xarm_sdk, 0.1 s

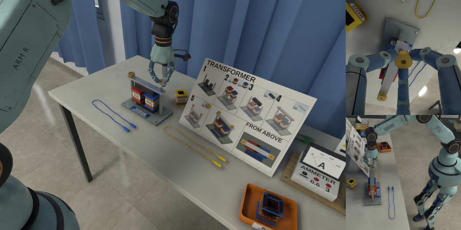R 573 -113 998, 0 0 -100, -89 46 0, 23, tips 0 -19 146, 17 10 146, -17 10 146. Base. Camera -102 -390 1423, 73 24 -63, 36 -93 5
arm.set_servo_cartesian([572.7, -113.0, 997.9, -179.8, 0.1, -117.1])
arm.set_gripper_position(140)
arm.move_thumb(0.0, -19.4, 145.8)
arm.move_index(17.4, 9.9, 145.5)
arm.move_middle(-17.2, 9.7, 145.5)
base.move(0.0, 0.0, 0.0)

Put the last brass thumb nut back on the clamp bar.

arm.set_servo_cartesian([577.9, -106.5, 988.4, -179.9, 0.1, -113.6])
arm.set_gripper_position(52)
arm.move_thumb(0.0, -5.4, 139.5)
arm.move_index(0.3, -1.0, 135.6)
arm.move_middle(0.7, -0.1, 135.6)
